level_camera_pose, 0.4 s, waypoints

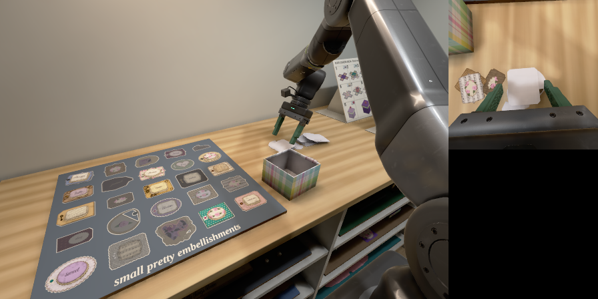R 220 359 732, -38 90 -22, -53 -1 85, 79. Base. Camera 403, -1 49 87, 100 1 0
R555590433462590478447499585079 B500500500

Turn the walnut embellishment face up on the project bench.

R553596432463590477447500585079
